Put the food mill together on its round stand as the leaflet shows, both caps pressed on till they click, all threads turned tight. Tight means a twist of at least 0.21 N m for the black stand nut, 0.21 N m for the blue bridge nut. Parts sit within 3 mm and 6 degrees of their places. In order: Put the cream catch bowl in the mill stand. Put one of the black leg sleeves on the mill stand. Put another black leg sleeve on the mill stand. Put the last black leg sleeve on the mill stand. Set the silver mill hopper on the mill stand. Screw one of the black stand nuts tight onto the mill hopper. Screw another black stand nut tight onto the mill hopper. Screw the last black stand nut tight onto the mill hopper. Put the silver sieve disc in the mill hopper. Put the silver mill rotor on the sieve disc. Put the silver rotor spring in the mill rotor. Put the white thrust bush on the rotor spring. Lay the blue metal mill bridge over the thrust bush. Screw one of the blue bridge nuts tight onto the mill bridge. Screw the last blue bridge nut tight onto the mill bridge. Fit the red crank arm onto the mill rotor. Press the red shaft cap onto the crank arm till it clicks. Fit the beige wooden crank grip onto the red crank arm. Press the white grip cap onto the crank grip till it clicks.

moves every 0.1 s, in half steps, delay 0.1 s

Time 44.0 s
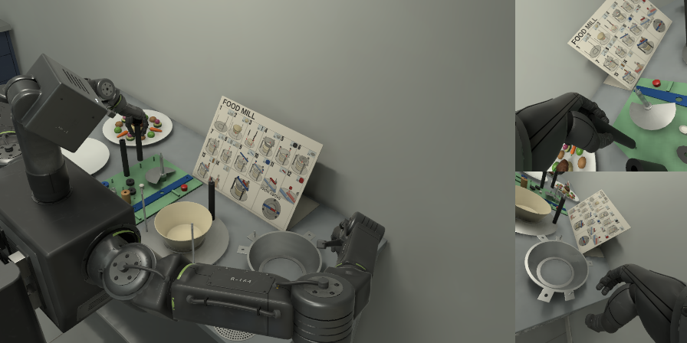C537 R560711448500600501502499600040t512513604i520565605m505565605r491534556l482533550e532647359 L413719590500600500410500457013t513473605i520447605m505449606r492466551l482467546e350660522

L559400379500530500500i499506498m500507497r500500498l500499498e460470480
L567410364498532500500t500488496r500499498e466478482
L572418355498536500500e478478486
L575428349498538500500l500499499
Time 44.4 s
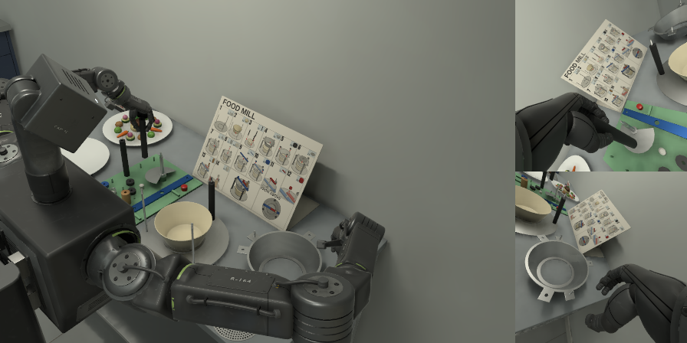C537 R560711448500600501502499600040t512513604i520565605m505565605r491534556l482533550e532647359 L422706573499600501405500470012t513473604i520448605m505449606r492466549l482466544e344656519

L577434346498540500500
L577440344498540500500
L579444342498540498500r500499499l500499499
L579448342498540498500
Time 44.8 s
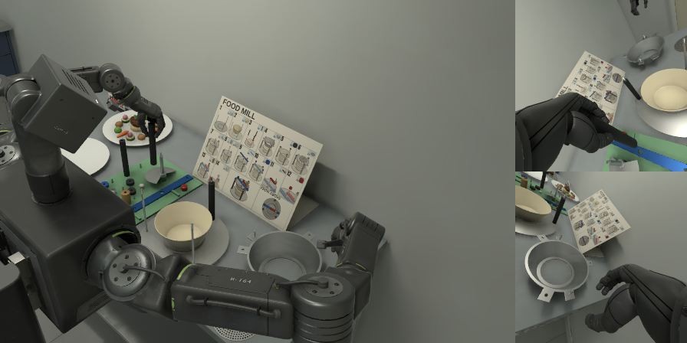C537 R560711448500600501502499600040t512513604i520565605m505565605r491534556l482533550e532647359 L436695546499600501400499494012t513473604i520448605m505449606r492465548l482465543e344652519

L579452340498540498500e549472521
L581456340498540500500e565464525
L581462340498540500500e577458525
L580466338498540500500e589458526
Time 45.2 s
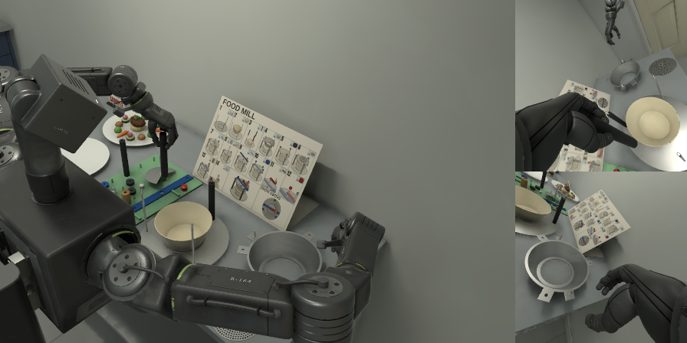C537 R560711448500600501502499600040t512513604i520565605m505565605r491534556l482533550e532647359 L449687521499600501401499515012t513473604i520448605m505449606r492465547l482465542e352647522

L580472338498538498500e601456523
L577478342498534498500e611458518
L573488349498532498500e616458511
L563498366498526500500e612472508
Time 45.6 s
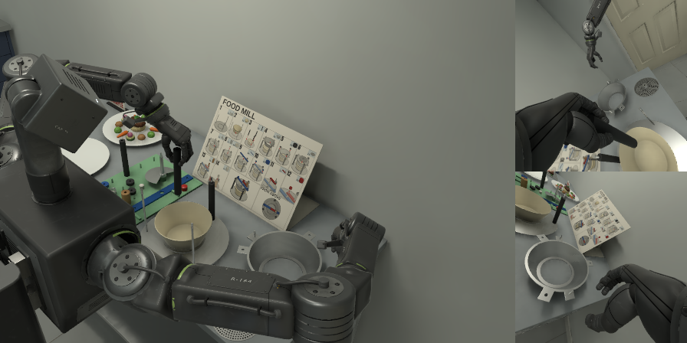C537 R560711448500600501502499600040t512513604i520565605m505565605r491534556l482533550e532647359 L461684497500600501406499534012t513473604i520448605m505449606r492465547l482465542e368640525

L554510387498522498500e597480503
L537522419498516498500
L522530447498510498500
L509530473
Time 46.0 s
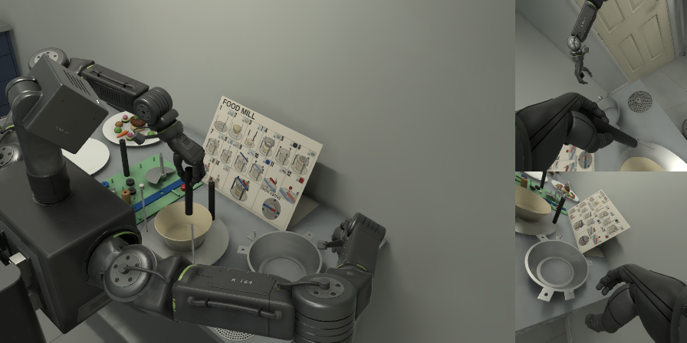C537 R560711448500600501502499600040t512513604i520565605m505565605r491534556l482533550e532647359 L469686482500600501410499543012t513473604i520448605m505449606r492465547l482465542e382638526

L501524488t500492498i499504499m500505498r499499500
L498516496
Ll500500501
L498504498
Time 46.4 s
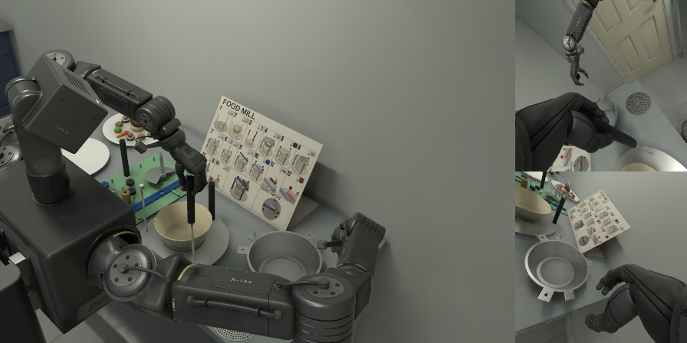C537 R560711448500600501502499600040t512513604i520565605m505565605r491534556l482533550e532647359 L469690480500600500410500544013t513474605i520447605m505450606r491464547l482465542e383639526

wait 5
L496498500
hold
L494500501
hold
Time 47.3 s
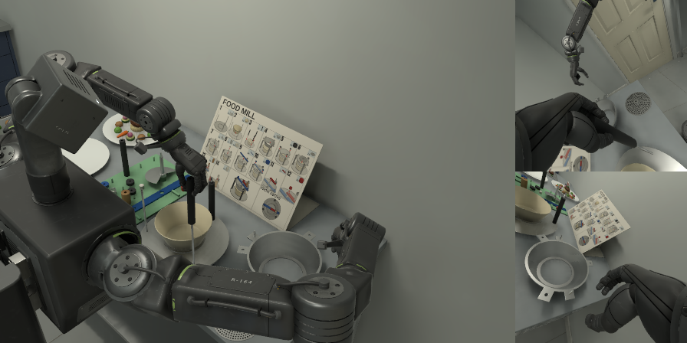C537 R560711448500600501502499600040t512513604i520565605m505565605r491534556l482533550e532647359 L470690481500600500410500544013t513474605i520448605m505450606r491464547l481465543e383639526

L496500500
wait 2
L496500500
L496500502500500498500
L496504504
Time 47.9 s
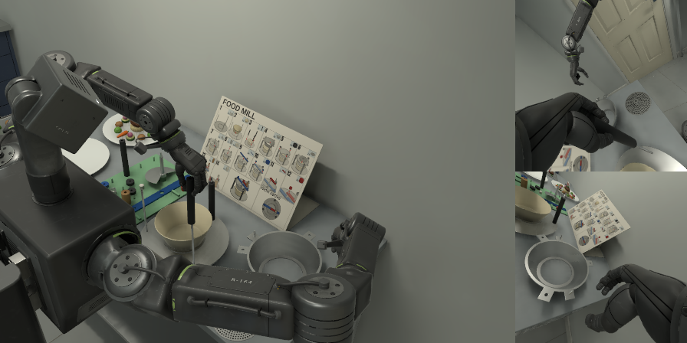C537 R560711448500600501502499600040t512513604i520565605m505565605r491534556l482533550e532647359 L469690481500600500410500544013t513474605i520448605m505450606r491464547l481465543e383640526

L496508504
L496510502
L496512500
L496512498
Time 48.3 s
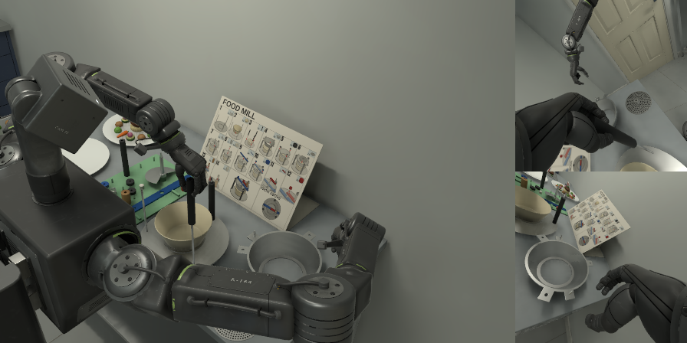C537 R560711448500600501502499600040t512513604i520565605m505565605r491534556l482533550e532647359 L469692481501600500410501544013t513474605i520448605m505450606r491464547l481465543e383641526

L496512498
L496512498
L496512498
L498510498
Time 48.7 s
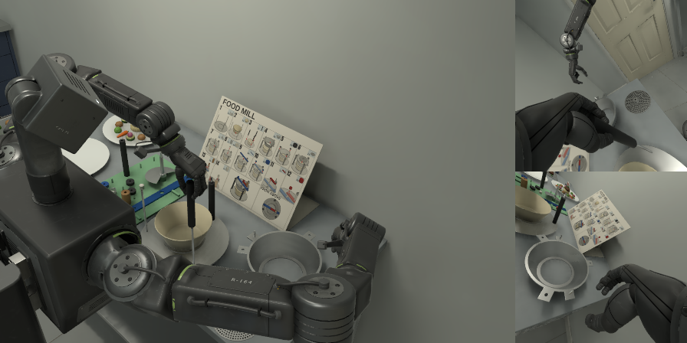C537 R560711448500600501502499600040t512513604i520565605m505565605r491534556l482533550e532647359 L469694481501600500410501544013t513474605i520448605m505450606r491464547l481465543e383642527

hold
L498502500
hold
hold
L496506498
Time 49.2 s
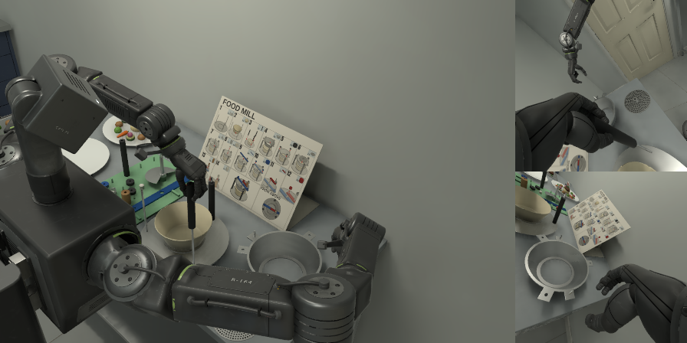C537 R560711448500600501502499600040t512513604i520565605m505565605r491534556l482533550e532647359 L469695481501600500410501544013t513474605i520448605m505450606r491464547l481465543e383642527

L496514498
L496530498
L496544500e506516503
L498564500e511526505
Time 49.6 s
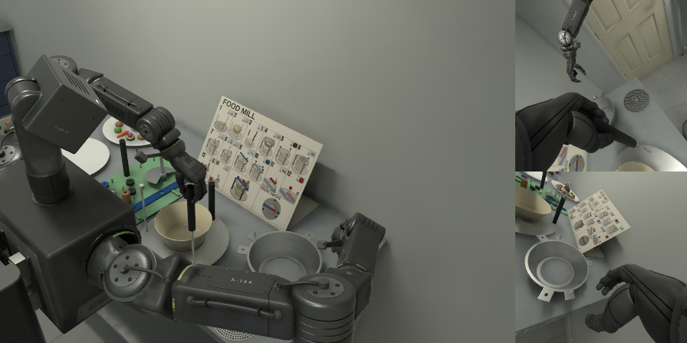C537 R560711448500600501502499600040t512513604i520565605m505565605r491534556l482533550e532647359 L469699481501600500410501544013t513474605i520448605m505450606r491464547l481465543e383644527

L498580500502502498500e517536504
L498592498e517546506
L496596498t501490497e519550504
L496596498t501489497
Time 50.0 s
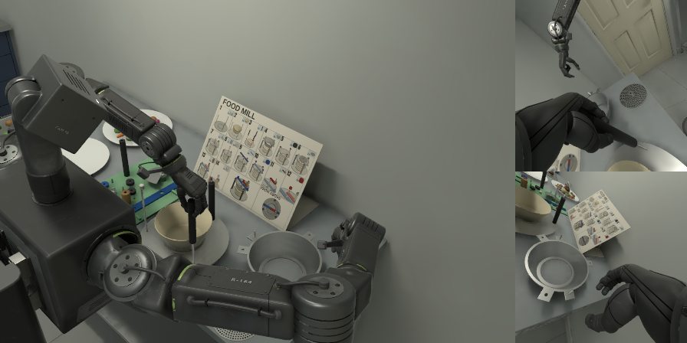C537 R560711448500600501502499600040t512513604i520565605m505565605r491534556l482533550e532647359 L469713481501600500410501544013t513474605i520448605m506450606r491464547l481465543e386650528

L496590498t501488496i499505498
L496580498i499506498m499506497
L496572498
L496558498t500492498i500504499m500504498
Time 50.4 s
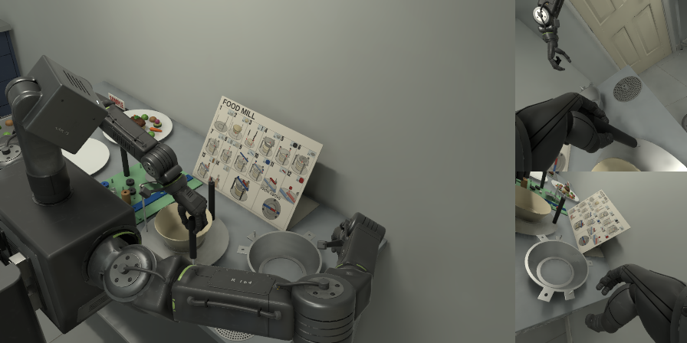C537 R560711448500600501502499600040t512513604i520565605m505565605r491534556l482533550e532647359 L469726481501600501411501545012t514473604i520448605m505450605r491464547l481465543e388658528

L498546500m500504499
L498532500
L498522500
hold
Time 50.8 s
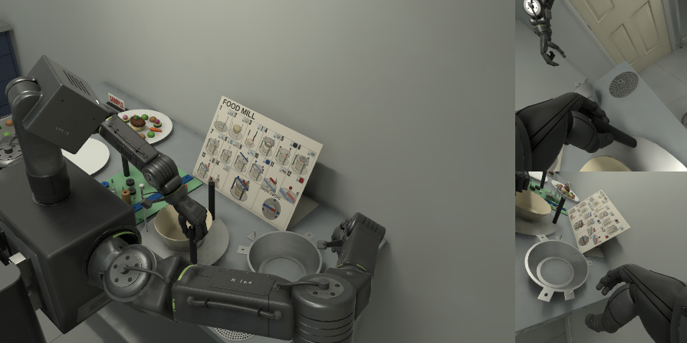C537 R560711448500600501502499600040t512513604i520565605m505565605r491534556l482533550e532647359 L469733481501600500410501545013t514474605i521448605m505450606r491464547l481465543e389663528

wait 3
Lt500496499i499502499m500502499
Lt499500500i500501500m500501500
Lt500501500i500499500m500499500
Lt500502500i500498500m500498500
L496500498t500502500i500497500m500497500
Lt500503500i500497500m500497500
Lt500507500i500492500m500490500r500500501l501501502
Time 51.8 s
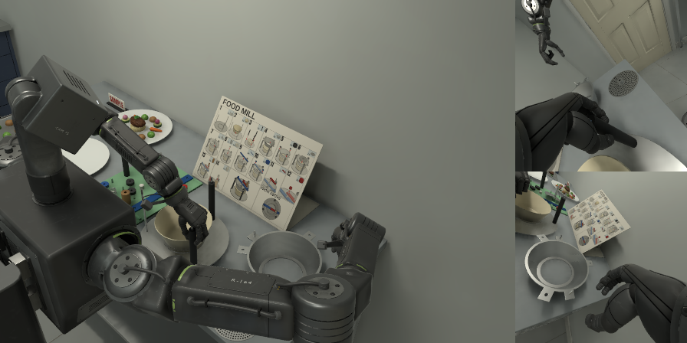C537 R560711448500600501502499600040t512513604i520565605m505565605r491534556l482533550e532647359 L469734481501600501410501545018t513476605i521445605m505447606r491464547l481465543e389663528

Li500494500m500491499r501503503l500501503
Lt499505499i499496500r501502505l501502504
Lr500501503l500500503
Lt499501500r500500502l501502503
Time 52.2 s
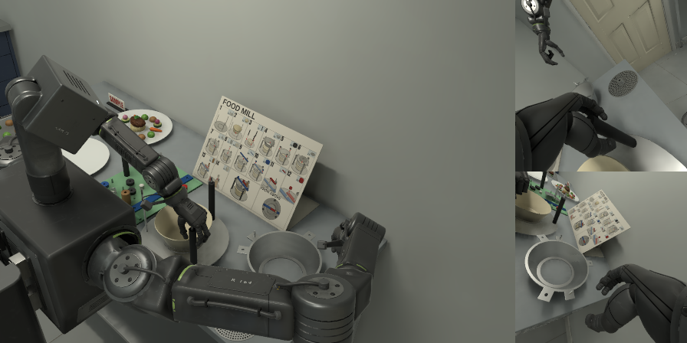C537 R560711448500600501502499600040t512513604i520565605m505565605r491534556l482533550e532647359 L469734481501600501410501545032t513483604i520439605m505438605r492466551l482466547e389663528

Lr500500502
L498494500m500501500l501501502
L498482500r500500502
L496460500500496500500r500500502e498474500
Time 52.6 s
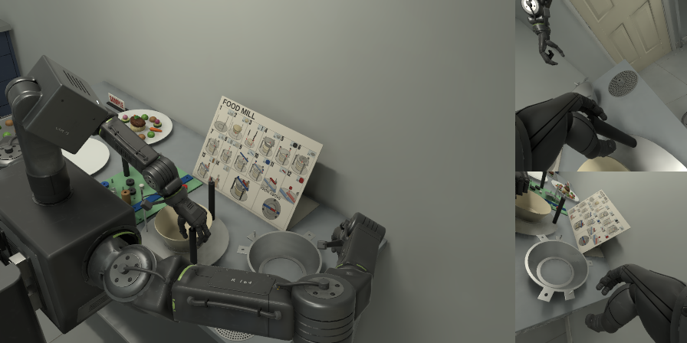C537 R560711448500600501502499600040t512513604i520565605m505565605r491534556l482533550e532647359 L469733481501600501410501545033t512483605i520439605m505438605r492466553l482468549e389663528

Re500498502 L496434500500494500500e490458501
L492404505500490500500e476442503
L489374511500486500500e466428500
L480352522500482500500e449418496
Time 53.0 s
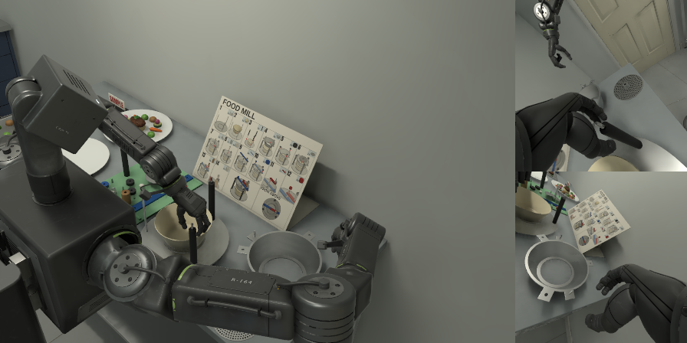C537 R560711448500600501502499600040t512513604i520565605m505565605r491534556l482533550e532647359 L469720482501600501408501540032t512483605i520439605m505439605r492466555l482467550e385655528

L472342535498478500500e433420492
L459342551498476500500e416428485
L447350568498474500500
L433366588500474500500
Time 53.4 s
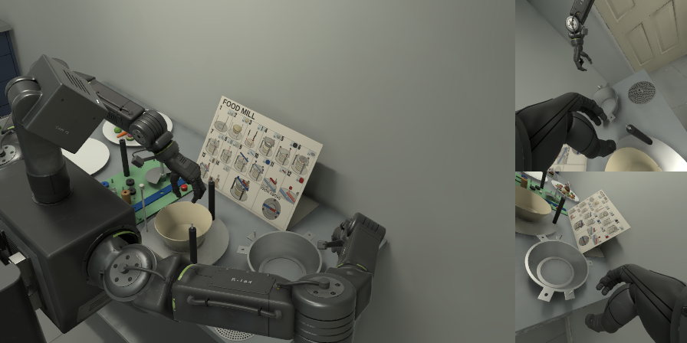C537 R560711448500600501502499600040t512513604i520565605m505565605r491534556l482533550e532647359 L464695490502600500404501528032t512483605i520439605m505439605r492466555l482467550e373643526

L422388607500474500500
L411414623500472502500
L404440634498472502500
L399464640498472502500e402530467
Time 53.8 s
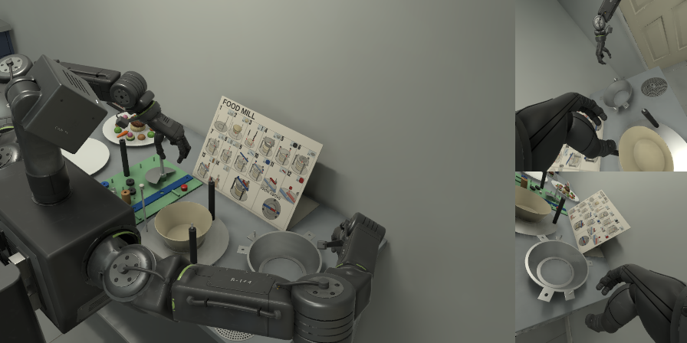C537 R560711448500600501502499600040t512513604i520565605m505565605r491534556l482533550e532647359 L453680505502600501401502515032t512483605i520439605m505439605r492466555l482467550e359642524

L398486644500470502500e407534464
L398508644500470502500e420536465
L398524644500470502500
L397538642500470502500
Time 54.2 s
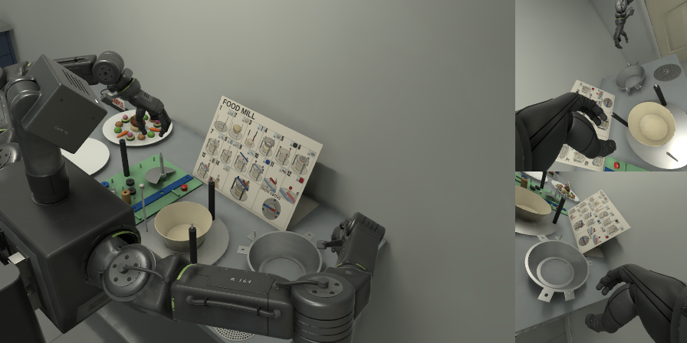C537 R560711448500600501502499600040t512513604i520565605m505565605r491534556l482533550e532647359 L436679531501600500400501497032t512483605i520439605m505439605r492466555l482467550e341649517

L399550640500470502500
L401562638500470502500
L403572636502472502500
L406582631502472502500
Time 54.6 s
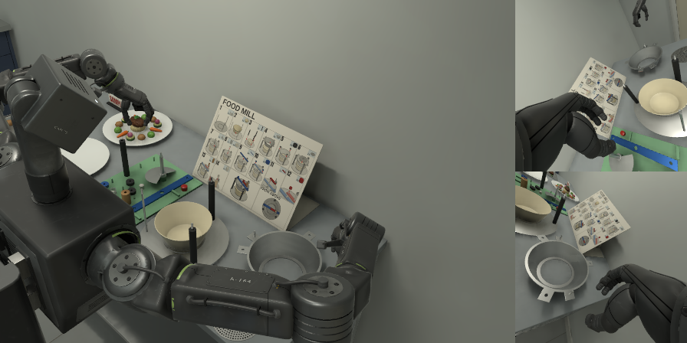C537 R560711448500600501502499600040t512513604i520565605m505565605r491534556l482533550e532647359 L421687553501600499402501482032t512483605i520439605m505439605r492466555l482467550e334654513

L408590627502472502500
L413598619502474502500
L420606610502476502500
L432606592502480502500
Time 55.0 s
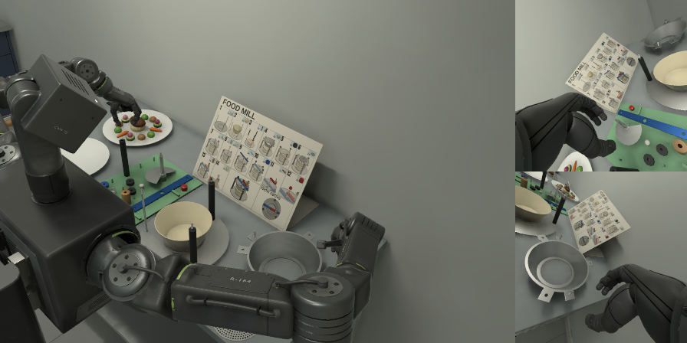C537 R560711448500600501502499600040t512513604i520565605m505565605r491534556l482533550e532647359 L408702572501600499405501468032t512483605i520439605m505439605r492466555l482467550e334657513

L446600573502482504500e522508518
Re500502502 L461588549502486504500e522506516
L475572529
L485556514502494502500
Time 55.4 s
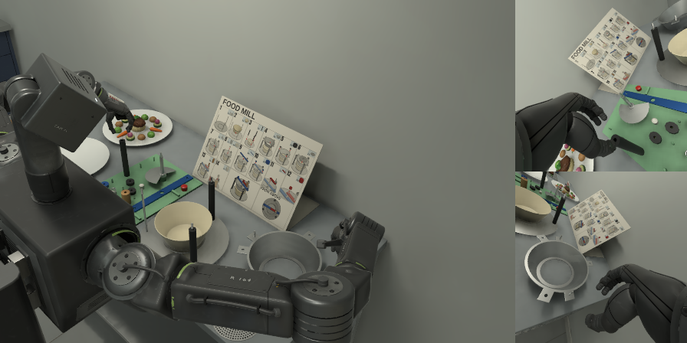C537 R560711448500600501502499600040t512513604i520565605m505565605r491534556l482533550e532647359 L401716582501600499408500460032t512483605i520439605m505439605r492466555l482467550e337658515

L492536505
L496524500
L498514498
hold
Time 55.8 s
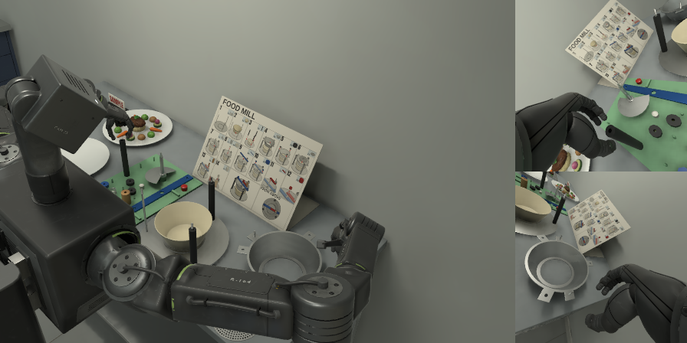C537 R560711448500600501502499600040t512513604i520565605m505565605r491534556l482533550e532647359 L400721583500600500409500459032t512483605i520439605m505439605r492466555l482467550e338659516

hold
hold
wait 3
L502498496
hold
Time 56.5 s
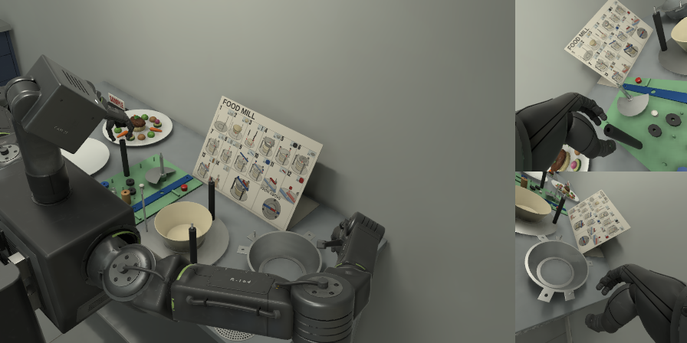C537 R560711448500600501502499600040t512513604i520565605m505565605r491534556l482533550e532647359 L400722583500600500409500459032t512483605i520439605m505439605r492466555l482467550e338659516

hold
hold
L500498498
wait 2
L500506498
L502514498
L502530500
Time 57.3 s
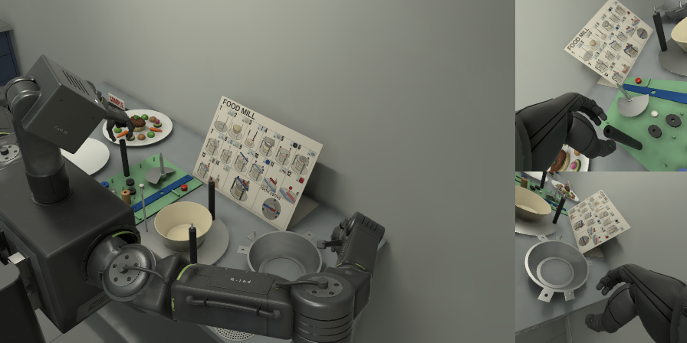C537 R560711448500600501502499600040t512513604i520565605m505565605r491534556l482533550e532647359 L400722583500600500409500459032t512483605i520439605m505439605r492466555l482467550e338659516

L504542500
L502550500
L500546500
L500536498
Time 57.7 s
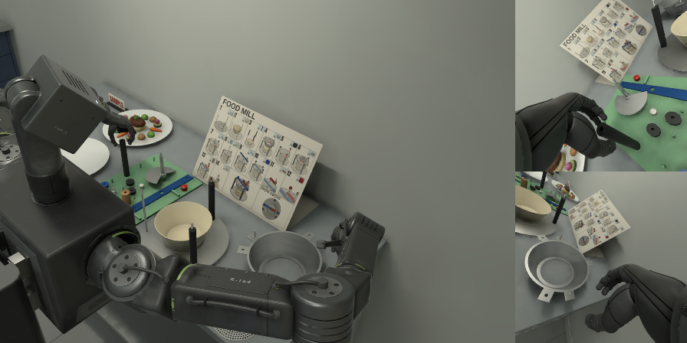C537 R560711448500600501502499600040t512513604i520565605m505565605r491534556l482533550e532647359 L401728583500600500409500459032t512483605i520439605m505439605r492466555l482467550e340661517

L500526498
hold
hold
hold
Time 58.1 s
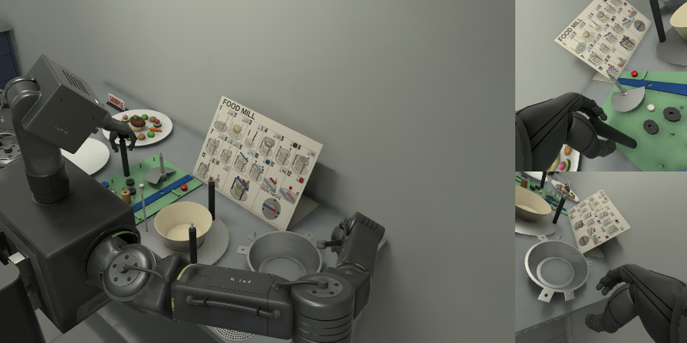C537 R560711448500600501502499600040t512513604i520565605m505565605r491534556l482533550e532647359 L401734583500600500409500459032t512483605i520439605m505439605r492466555l482467550e341662518

hold
Lt500497500i500502500m500502500
Lt500494500i500505500m500505500
hold
Lt500495500i500505500m500505500
